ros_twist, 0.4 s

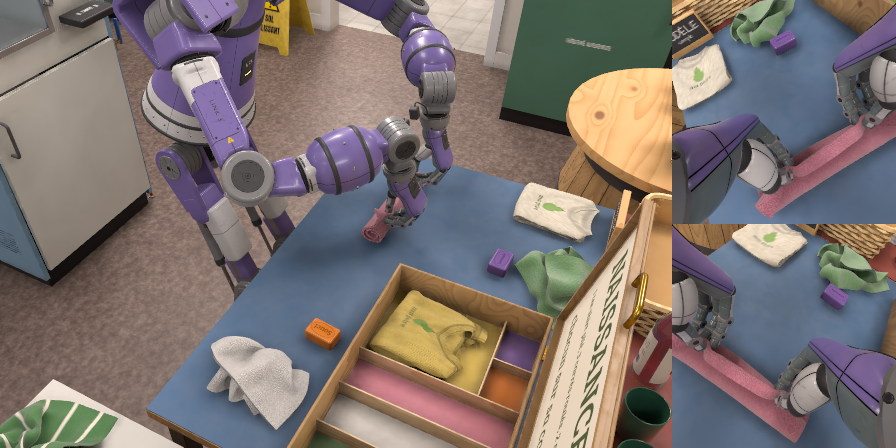R 431 -61 852, -53 11 -84, 85 7 -52, 0, tips 15 42 123, 22 57 126, 4 56 125, -13 50 121. L 432 73 852, -53 -12 -84, -85 8 52, 0, tips 15 -43 123, 22 -58 125, 4 -56 125, -12 -52 122. Base. Camera 765 -1006 1699, -33 67 -66, 89 45 0

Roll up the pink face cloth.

right_twist: {linear: {x: 0.008, y: 0.001, z: -0.004}, angular: {x: 0.00, y: -0.17, z: 0.00}}
right_gripper: {position: 0.014}
right_thumb: {thumb_x: -0.006, thumb_y: -0.067, thumb_z: 0.018}
right_index: {index_x: 0.002, index_y: 0.046, index_z: 0.010}
right_middle: {middle_x: -0.001, middle_y: 0.030, middle_z: 0.006}
right_ring: {ring_x: 0.000, ring_y: 0.027, ring_z: -0.001}
left_twist: {linear: {x: 0.008, y: -0.001, z: -0.006}, angular: {x: -0.03, y: -0.16, z: 0.00}}
left_gripper: {position: 0.014}
left_thumb: {thumb_x: -0.004, thumb_y: 0.060, thumb_z: 0.018}
left_index: {index_x: 0.002, index_y: -0.038, index_z: 0.010}
left_middle: {middle_x: -0.002, middle_y: -0.025, middle_z: 0.007}
left_ring: {ring_x: 0.000, ring_y: -0.023, ring_z: 0.000}
cmd_vel: {linear: {x: 0.000, y: 0.000}, angular: {z: 0.000}}
